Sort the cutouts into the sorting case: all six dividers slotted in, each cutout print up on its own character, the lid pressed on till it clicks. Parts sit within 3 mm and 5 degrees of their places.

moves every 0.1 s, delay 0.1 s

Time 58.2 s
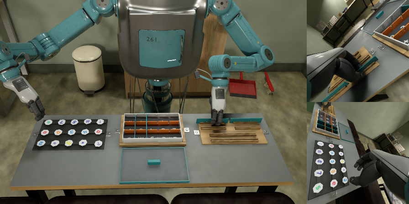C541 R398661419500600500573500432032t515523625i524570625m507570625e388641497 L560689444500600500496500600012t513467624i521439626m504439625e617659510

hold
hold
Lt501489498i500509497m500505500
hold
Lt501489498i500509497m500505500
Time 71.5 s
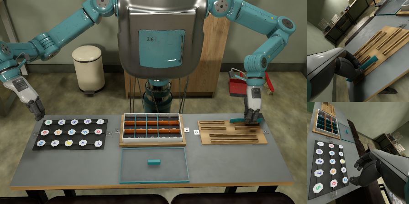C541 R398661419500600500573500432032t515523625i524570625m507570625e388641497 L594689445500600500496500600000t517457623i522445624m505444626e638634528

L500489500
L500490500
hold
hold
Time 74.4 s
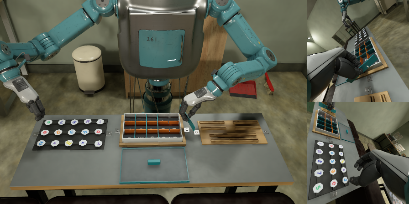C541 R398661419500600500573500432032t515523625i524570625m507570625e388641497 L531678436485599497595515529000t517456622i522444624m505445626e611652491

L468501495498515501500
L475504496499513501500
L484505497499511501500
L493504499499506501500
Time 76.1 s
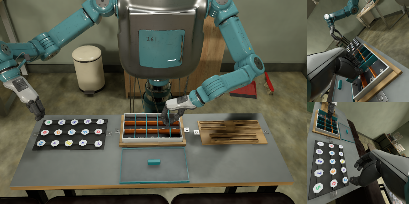C541 R398661419500600500573500432032t515523625i524570625m507570625e388641497 L516683434481598494598519499000t517456622i522444624m505445626e597654483

L500503500502500500500
L500504499505500500500
L500503499
hold
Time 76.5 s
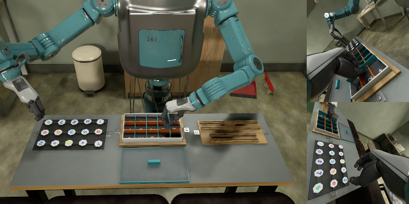C541 R398661419500600500573500432032t515523625i524570625m507570625e388641497 L516685434481598498598519499000t517456622i522444624m505445626e596654483

hold
L501504500501500501500
L501508499502500502500
L500512499
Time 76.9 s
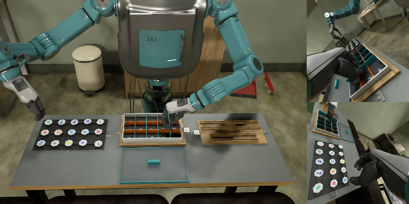C541 R398661419500600500573500432032t515523625i524570625m507570625e388641497 L516686434480598499598520500000t517456622i522444624m505445626e596654483

L500513500
L500509500
hold
hold
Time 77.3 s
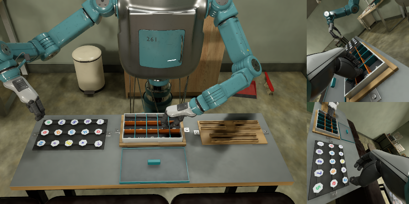C541 R398661420500600500573500432032t515523625i524570625m507570625e388641497 L516690434479598500598521500000t517456622i522444624m505445626e595656484

hold
Lt498506500i500496500m500495500
Lt499505499i499496500
Li499495500m501495500
Lt499508500i499496500
Lt498506502m499499500
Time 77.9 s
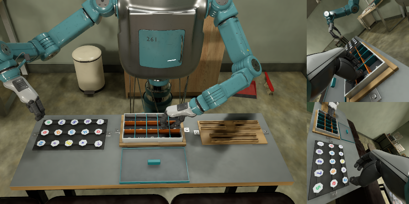C541 R398661419500600500573500432032t515523625i524570625m507570625e388641497 L516690434479598500598521500005t516460622i521440624m506440626e595656484

Lt498505502i500499501
Lt498502502i500501501
Lm499500499
hold
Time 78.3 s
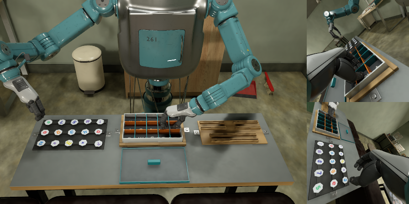C541 R398661419500600500573500432032t515523625i524570625m507570625e388641497 L516690434479598500598521500013t514467624i521438625m505439626e595656484

hold
R499506498500508500500 L500494500
R499511496500516500500 L500486500
R499514496500520499500 L500477500500496499500
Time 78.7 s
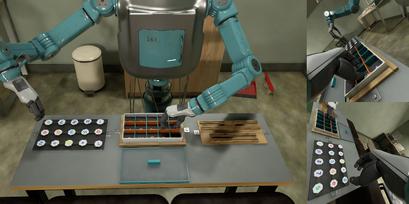C541 R398662419500600500570500429032t515523625i524570625m507570625e388642498 L516689434479598500598521500012t513467624i521439625m504439625e595656484

R499514496499520499500 L503472500501492498500
R499514496499520500500 L514473497501488497500
R499514496500519500500 L526478495502485496500
R499514496500519500500 L535483492502483495500
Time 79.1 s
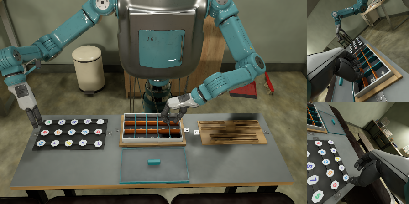C541 R398667417501600500547499412032t515523625i524570625m507570625e388646503 L519679433482598499598519510012t513467624i521439625m504439625e599652483

R499514496499520500500 L539487491502483495500e527486509
R499514496499520500500 L541489491502483496500
R499514496499519500500 L542489491502483496500
R500515495500519500500 L542489491502483495500
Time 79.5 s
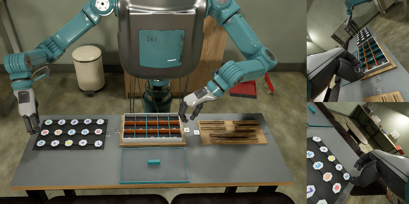C541 R397673416501600499520499402032t515523625i524570625m507570625e389650506 L535673430488599498593512534012t513467624i521439625m504439625e610647487

R500516496500520500500 L541489490502483495500
R499515496500520500500 L539490491502484495500
R499516497499519500500 L536491492502485496500
R499520498500513501500 L529492493501488496500
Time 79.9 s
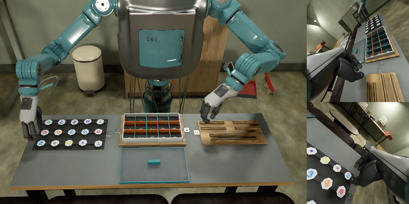C541 R397680414501600499492499400032t515523625i524570625m507570625e393655507 L552668426495600499583504556012t513467624i521439625m504439625e618642491

R500525499500506501500 L521494495501491497500
R500522499 L512496497
R500515500
R500507500
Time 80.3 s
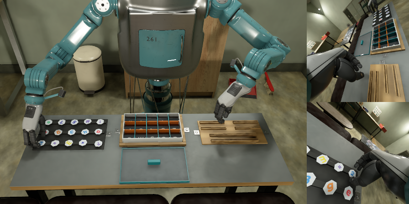C541 R397689413500600498479498402032t515523625i524570625m507570625e396659508 L562666424499600500574500567012t513467624i521439625m504439625e622639493

R500503500
hold
L499501500500499500500
hold
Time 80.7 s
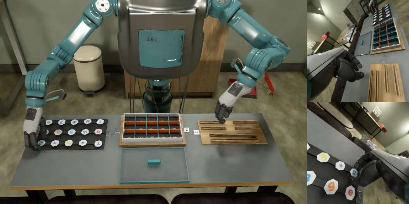C541 R397690413500600498479498402032t515523625i524570625m507570625e396660508 L562666424500600500574500567012t513467624i521439625m504439625e622639493

L500500500500500500500
Rt500506500i500496500m500495500
hold
Rt500506500i500496500m500495500
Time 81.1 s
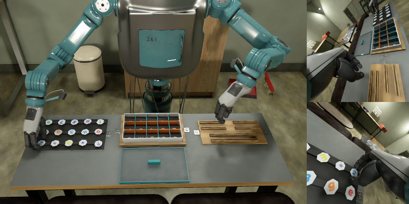C541 R397690413500600498480498402028t515525625i524569625m507568625e396660508 L562666424500600500574500567012t513467624i521439625m504439625e622639493

Rt500505500i500496500m500495500
Rt500505500i500496500m500495500
Rt500500499i500496500m500499500
Ri500495500
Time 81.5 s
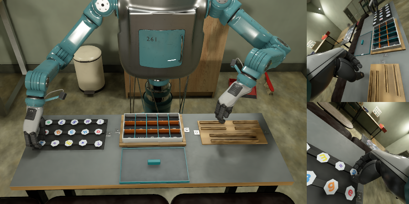C541 R397690413500600498480498402019t515530625i524564625m507563626e396660508 L562666424500600500574500567012t513467624i521439625m504439625e622639493

Rt500506499i500499500m500497499
Rt501509498i500499499m500496498
Rm500496499
hold
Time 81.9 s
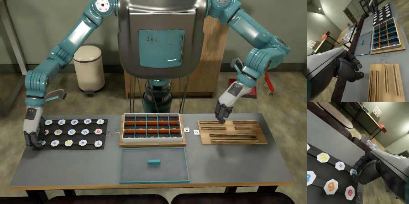C541 R397690413500600498480498402012t515534623i524562625m507561624e396660508 L562666424500600500574500567012t513467624i521439625m504439625e622639493

Rt500504499i500499500
Rt500505499i499498500m500497499
Rt500506499
Rt501507498m499496498
Rt501508497i500498499
hold
Rt501510497i500497499m500494498
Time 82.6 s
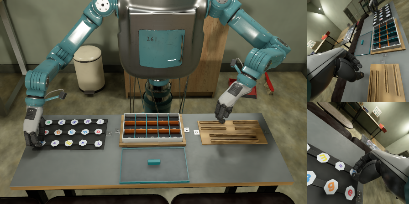C541 R397690413500600498480498402009t516536623i523560624m506561624e396660508 L562666424500600500574500567012t513467624i521439625m504439625e622639493

R500500500
R500499500t501512496i499496499
R500497499
R500493499
R502485500500499500500
R506480502500498500500
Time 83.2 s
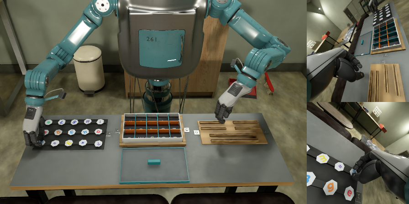C541 R397689413500600498480498402009t516537623i523561625m506561625e396659508 L562666424500600500574500567012t513467624i521439625m504439625e622639493

R521484504500497500500
R536492506500497500500
R548498508500496500500
R552500509500496500500
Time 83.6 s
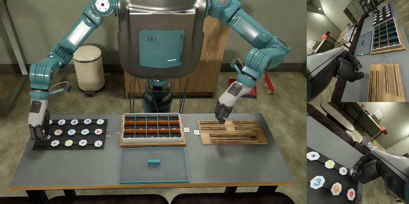C541 R405683415500600498483498401009t516537623i523561625m506561625e396659507 L562666424500600500574500567012t513467624i521439625m504439625e622639493

R554500509501495500500
R555500509501495500500
R555500509500495500500
R554501510500496499500
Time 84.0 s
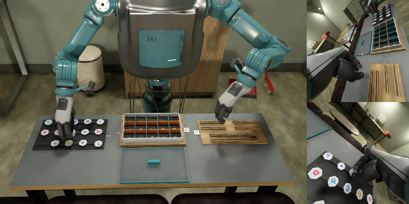C541 R427682418500600498490498401009t516537623i523561625m506561625e403664505 L562666424500600500574500567012t513467624i521439625m504439625e622639493

R554500510500496499500
R555500509500495500500
R555500509500495500500
R555500509500495500500
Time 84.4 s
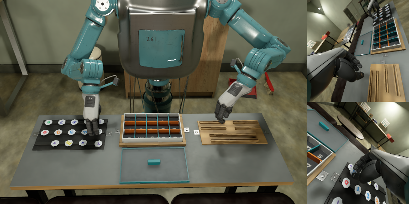C541 R450683422500600498496498400009t516537623i523561625m506561625e413669500 L562666424500600500574500567012t513467624i521439625m504439625e622639493

R554501510501495500500
R554500509500496500500
R554501509500496500500
R554500509500495499500
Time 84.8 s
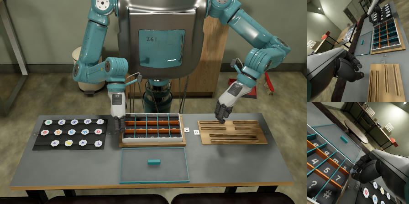C541 R473683426500600498502498400009t516537623i523561625m506561625e427672495 L562666424500600500574500567012t513467624i521439625m504439625e622639493

R555500510500495499500e530498487
R555500510500495500500e522490479
R554500510500495500500e517484474
R551501509500496500500e521485477
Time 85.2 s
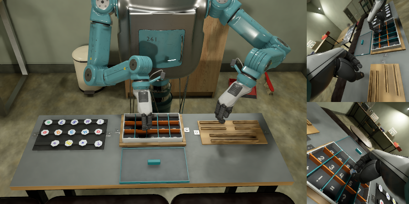C541 R496683431500600498509498400009t516537623i523561625m506561625e439671489 L562666424500600500574500567012t513467624i521439625m504439625e622639493

R544502508501497499500e525491487
R537502506501497499500
R527504504
R518505503
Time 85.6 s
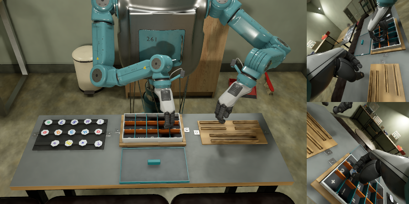C541 R515683434500600499514499401009t516537623i523561625m506561625e449666483 L562666424500600500574500567012t513467624i521439625m504439625e622639493

R509504502
R503502501
hold
R500500500
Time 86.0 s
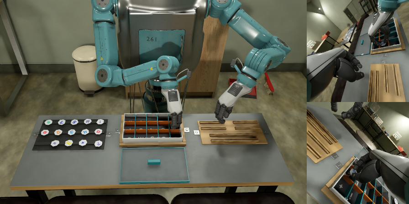C541 R520685435500600499515499401009t516537623i523561625m506561625e453666483 L562666424500600500574500567012t513467624i521439625m504439625e622639493

hold
Rt501509497i500497499m500495498
Rt500500499i500502500m500500499
Rt499490501i500508501m500507500
Rt499487501i500509500m500509500
Rt499487502i500508501m500509501
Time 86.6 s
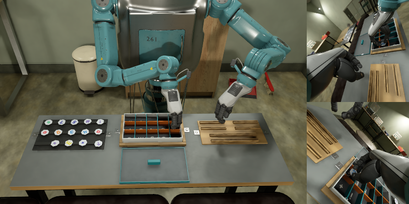C541 R520685435500600499515499401012t516535623i523563625m506563624e453666483 L562666424500600500574500567012t513467624i521439625m504439625e622639493

Rm500504500
Rt500498500m500501500
hold
R494498499
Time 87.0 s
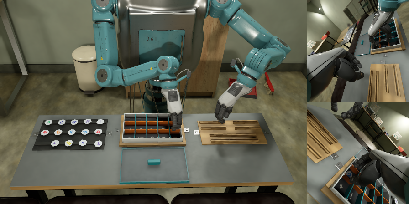C541 R520685435500600499515499401033t515523625i523571626m506571625e453666483 L562666424500600500574500567012t513467624i521439625m504439625e622639493

R485495497500502500500
R473494495500504500500
R462495493500505500500
R453497491500505500500e460497498
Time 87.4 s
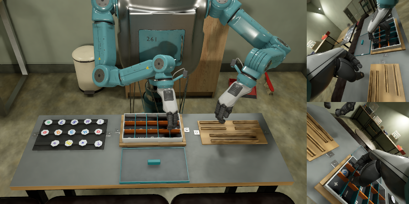C541 R514683434500600499512499401032t515524624i523571626m506571625e449667483 L562666424499600500574500567012t513467624i521439625m504439625e622639493

R447499490500505500500e452492497
R445500489500506501500e453492503
R445499489500507500500e458494509
R445499489500507500500
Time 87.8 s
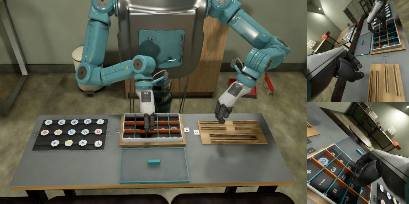C541 R493683429500600498504498400032t515524624i523571626m506571625e431665483 L562666424499600500574500567012t513467624i521439625m504439625e622639493

R444500489500506500500
R444500489500506501500
R444500490500506501500
R444499490500506500500
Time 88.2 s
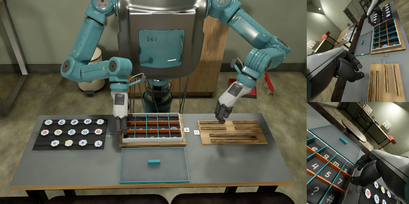C541 R470682425500600498495498400032t515524624i523571626m506571625e415662489 L562666424499600500574500567012t513467624i521439625m504439625e622639493

R444500489500507500500
R444500489500507500500
R445500489500506500500
R445499490500506501500
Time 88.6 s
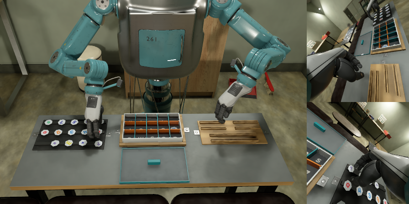C541 R446682420500600498486498401032t515524624i523571626m506571625e402658496 L562666424499600500574500567012t513467624i521439625m504439625e622639493

R444499490500507501500
R445500490500507500500
R447500489499506500500
R456507491499505500500
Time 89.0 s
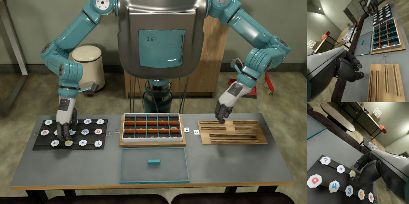C541 R423682416500600498477498403032t515524624i523571626m506571625e393652502 L562666424499600500574500567012t513467624i521439625m504439625e622639493

R471517495
R486521498500502501500
R495517499500501501500
R500511500
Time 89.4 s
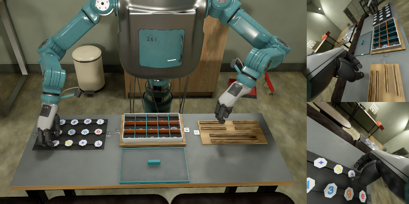C541 R409687413500600498472498404032t515524624i523571626m506571625e390651505 L562666424500600500574500567012t513467624i521439625m504439625e622639493

R501506500
hold
R500500500
hold
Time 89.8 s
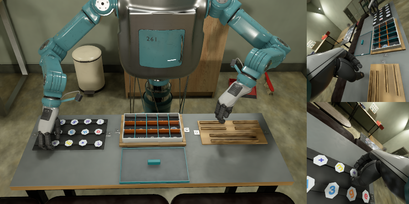C541 R409690413499600498472498404032t515524624i523571626m506571625e391652506 L562666424500600500574500567012t513467624i521439625m504439625e622639493

Rt500503500i500496499m500498500
Rt500505500i500494499m500496500
Ri500494500m500496500
Rt500504500m500496500
Rt500504500i500496500m500496500
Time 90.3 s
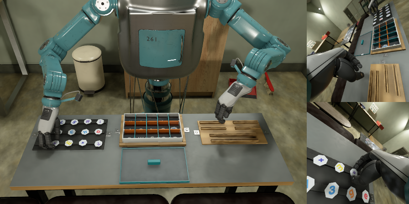C541 R409690413499600498472498404023t515528624i523565625m506567625e390652506 L562666424500600500574500567012t513467624i521439625m504439625e622639493

Ri500499500m500496500
Rt500499500m500496500
Rm500496500
Rt501503499i500498499m500500499
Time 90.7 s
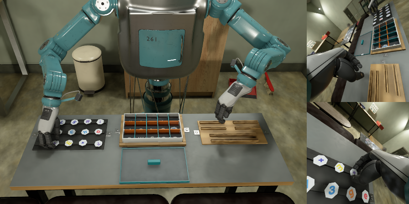C541 R409690413499600498472498404019t515529624i524564626m506563625e390652506 L562666424500600500574500567012t513467624i521439625m504439625e622639493

Rt501509498i500496499m500499499
hold
Rt500506499
Rt500503499m500498499
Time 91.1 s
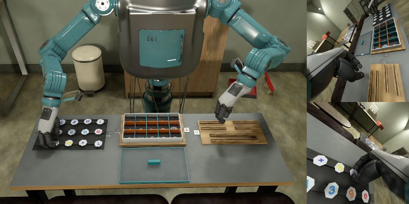C541 R409690413499600498472498404011t516535623i524561625m506562624e390652506 L562666424500600500574500567012t513467624i521439625m504439625e622639493

Rt500503499i500498499
Rt500504499m500497499
Rt501505499i499498500
Rt501506499i499497500m500496499
